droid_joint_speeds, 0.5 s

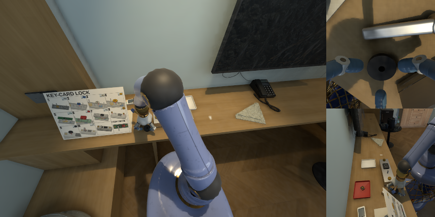R joints -40 29 -12 117 9 35 92, 415 202 25, 1 -1 -100, 33 -94 1, 54, tips 0 -35 137, 31 18 136, -30 18 136. Torso joints 433. Camera 16 142 701, 62 -8 -78, -12 -99 0

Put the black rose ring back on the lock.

[0.03, 0.03, 0.02, 0.01, 0.03, -0.05, -0.04, 0.61, 0.000, 0.000, 0.000, 0.000, 0.000, 0.000, 0.000, 0.000, 0.000, 0.000]
